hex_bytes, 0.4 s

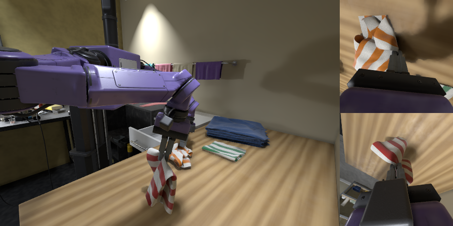R -16 242 410, -23 97 1, 97 24 -7, 8. L 72 374 747, -17 97 -18, 67 25 70, 3. Base. Camera 1230, 0 26 97, 100 -1 0

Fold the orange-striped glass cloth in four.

800800800800800800F247D588F7FDA7E86A907F1E800800800
